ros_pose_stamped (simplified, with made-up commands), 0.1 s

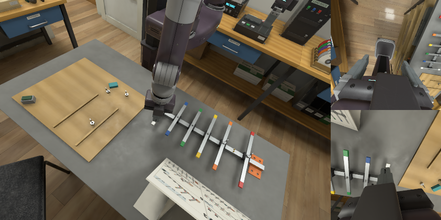R 189 -512 90, 0 -1 -100, -88 -47 1, 2. L 349 25 322, 0 0 -100, 0 -100 0, 94. Base. Camera 323 -799 593, -20 54 -81, 82 55 16
right_pose: {position: {x: 0.1888, y: -0.5120, z: 0.0897}, orientation: {x: 0.856, y: -0.516, z: 0.001, w: 0.004}}
right_gripper: {position: 0.0024}
left_pose: {position: {x: 0.3492, y: 0.0253, z: 0.3215}, orientation: {x: -1.000, y: 0.000, z: -0.001, w: 0.001}}
left_gripper: {position: 0.0940}
base: {forward: 0.0000, left: 0.0000, turn_left: 0.000}

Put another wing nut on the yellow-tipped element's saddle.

right_pose: {position: {x: 0.2383, y: -0.4880, z: 0.0887}, orientation: {x: 0.826, y: -0.564, z: 0.002, w: 0.000}}
right_gripper: {position: 0.0005}
left_pose: {position: {x: 0.3492, y: 0.0252, z: 0.3215}, orientation: {x: -1.000, y: 0.000, z: -0.001, w: 0.001}}
base: {forward: 0.0001, left: 0.0000, turn_left: 0.000}
